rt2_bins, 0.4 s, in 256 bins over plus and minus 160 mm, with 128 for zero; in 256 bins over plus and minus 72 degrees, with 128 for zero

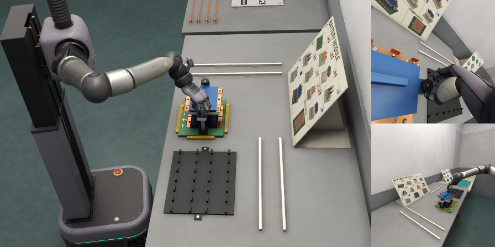R 499 -293 118, -1 0 -100, 70 -71 -1, 18, tips 7 24 103, 20 56 105, 6 53 104, -8 35 48. Base. Camera 452 -1626 1263, -1 74 -67, 99 -8 -9

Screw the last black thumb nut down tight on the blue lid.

0 128 128 128 128 128 92 253 126 130 127 128 126 127 128 126 128 128 129 127 128 128 128
